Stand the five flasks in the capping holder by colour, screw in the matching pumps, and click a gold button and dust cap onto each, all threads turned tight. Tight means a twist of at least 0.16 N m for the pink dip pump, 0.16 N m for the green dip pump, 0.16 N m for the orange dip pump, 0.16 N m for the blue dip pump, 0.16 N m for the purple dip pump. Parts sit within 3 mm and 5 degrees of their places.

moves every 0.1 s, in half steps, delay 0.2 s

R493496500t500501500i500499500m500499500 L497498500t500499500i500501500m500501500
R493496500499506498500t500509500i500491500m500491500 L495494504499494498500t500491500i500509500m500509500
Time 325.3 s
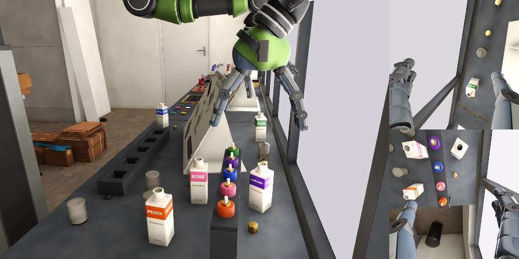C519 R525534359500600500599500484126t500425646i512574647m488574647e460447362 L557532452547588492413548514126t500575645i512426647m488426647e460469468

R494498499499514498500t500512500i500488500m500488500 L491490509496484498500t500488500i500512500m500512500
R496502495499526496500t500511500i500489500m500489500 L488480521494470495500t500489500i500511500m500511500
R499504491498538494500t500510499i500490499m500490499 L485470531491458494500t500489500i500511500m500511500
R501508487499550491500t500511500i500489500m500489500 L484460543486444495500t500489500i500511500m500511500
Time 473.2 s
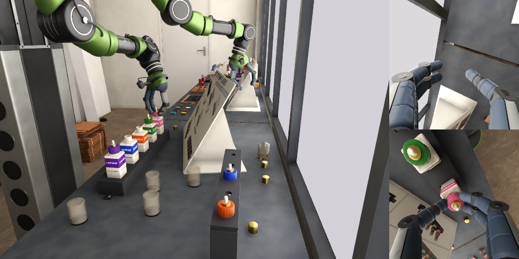C519 R460564495493599510438487577018t500483643i512517645m488519646e420486425 L559550559534594493406534501040t500529646i512472647m488472647e481472525

R495500496500646500500
R495500496498646501500
R494500499500646503500
R494500499501646502500
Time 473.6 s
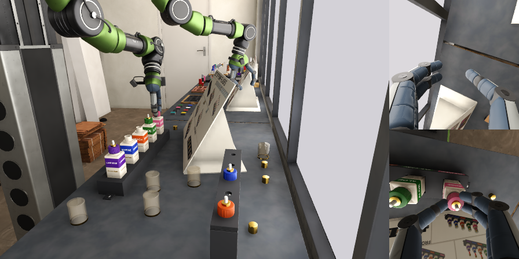C519 R460564495504599512516487598018t500483643i512517645m488519646e424483430 L559550559534594493406534501040t500529646i512472647m488472647e481472525

R496500501501646502500
R496500501501646502500
R496500501501646502500
R494500502503646500500
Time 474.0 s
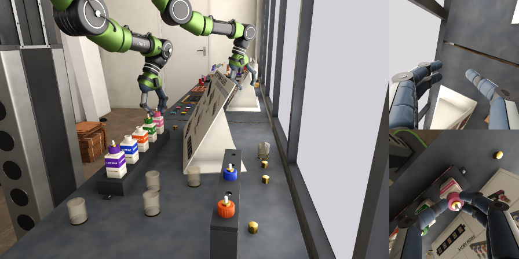C519 R460564495513599504589487544018t500483643i512517645m488519646e427483428 L559550559534594493406534501040t500529646i512472647m488472647e481472525

R497500502503646500500
R497500502506634501500
R497500502506612501500
R498500501504590499500
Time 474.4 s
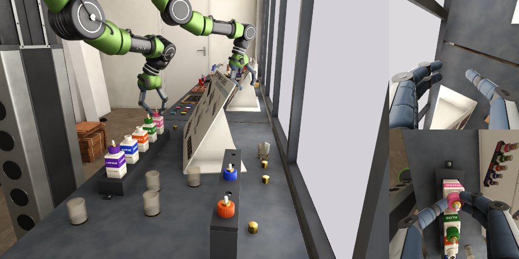C519 R460564495513599495596487474018t500483643i512517645m488519646e425486422 L559550559534594493406534501040t500529646i512472647m488472647e481472525

R498500501502576499500
R498500501502572499500
R498500501502570499500
R500500500502570499500
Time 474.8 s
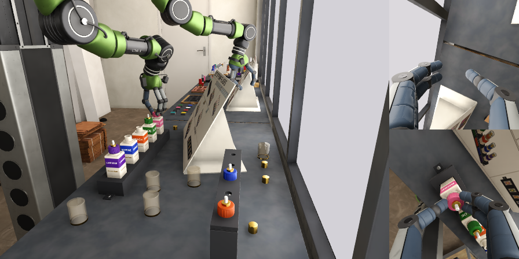C519 R460564496509599490572487432018t500483643i512517645m488519646e422489417 L559550559534594493406534501040t500529646i512472647m488472647e481472525

R500500500502570499500
R500500500502572499500
R499498498502572499500
R500498500502562499500
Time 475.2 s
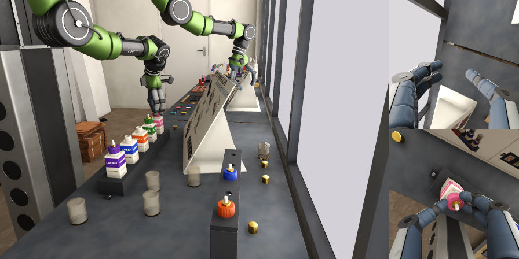C519 R460564496505599488539487409018t500483643i512517645m488518646e420490414 L559550559534594493406534501040t500529646i512472647m488472647e481472525

R499498498502548499500
R499498498502536499500
R497498500500490500500
Rm500480492
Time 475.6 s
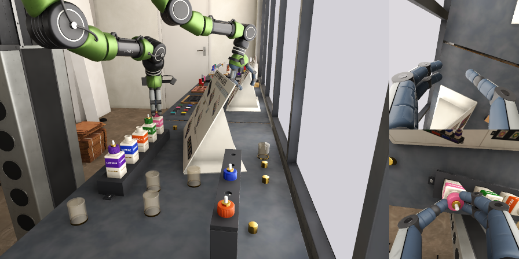C519 R460564496501599487510487401018t500483643i512517645m488518646e418491412 L559550559534594493406534501040t500529646i512472647m488472647e481472525

hold
R499498498
hold
Rt500512496i500490497m500488496
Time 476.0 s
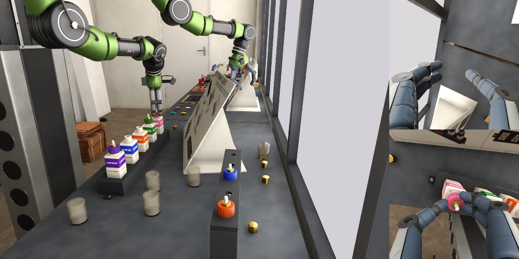C519 R460564496502599487519487403018t500483643i512517645m488518646e419490413 L559550559534594493406534501040t500529646i512472647m488472647e481472525

Rt500502499i500498499m500498499
Rt500499500i500501500m500501500
Rt500498500i500502500m500502500
Rt500497500i500503500m500503500
Rt500494500i500507500m500507500
Rt500492501i500508500m500507500
Rt500494501i500506501
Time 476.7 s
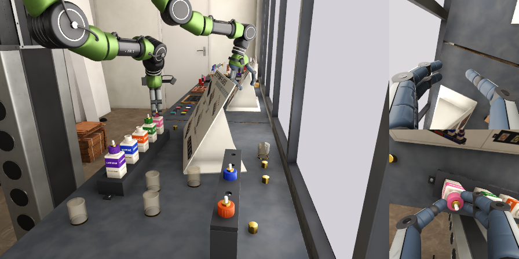C519 R460564496502599487519487403025t500479644i512520646m488521646e419490413 L559550559534594493406534501040t500529646i512472647m488472647e481472525

hold
Ri500502501
hold
hold
R498490497t500499501
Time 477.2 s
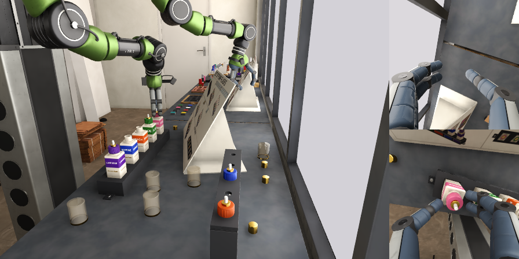C519 R460564496502599487519487403039t500472645i512528647m488528646e419490413 L559550559534594493406534501040t500529646i512472647m488472647e481472525

R504468495502504499500
R516444481504506499500t500496501i500503500m500503501
R540428456506508501500t500497500m500503500
R559428425506510501500m500503500
R574440395506510501500
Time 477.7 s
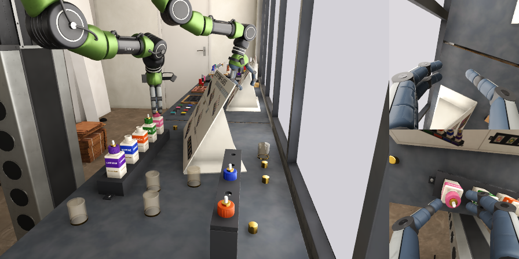C519 R462558495502599489517489402042t500470646i512529647m488529647e418491410 L559550559534594493406534501040t500529646i512472647m488472647e481472525

R578456372507510500500
R573470359507508500500
R568478352504508499500
R563484348503506500500
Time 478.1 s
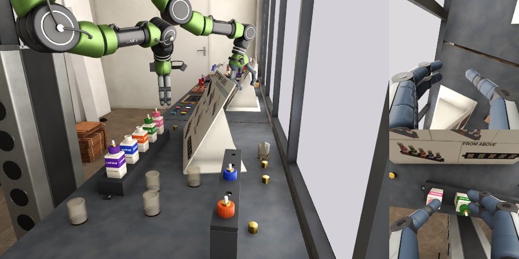C519 R474549478501600493511493401046t500468646i512530647m488531646e415493400 L559550559534594493406534501040t500529646i512472647m488472647e481472525

R559488346503506500500
R556492346
R555492344500504500500
R554494343
